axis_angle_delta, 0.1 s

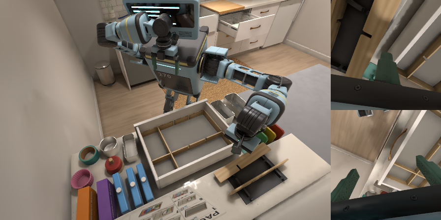R 293 59 363, 0 0 -100, 0 100 0, 110. L 486 471 185, 0 0 -100, -34 -94 0, 0. Base. Camera 894 390 802, -59 -35 -73, -45 89 -6

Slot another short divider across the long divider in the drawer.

right position: 0.0 0.0 0.0
left position: 0.0 0.1 0.0; gripper: 0.0
base: 0.0 0.0 2.1
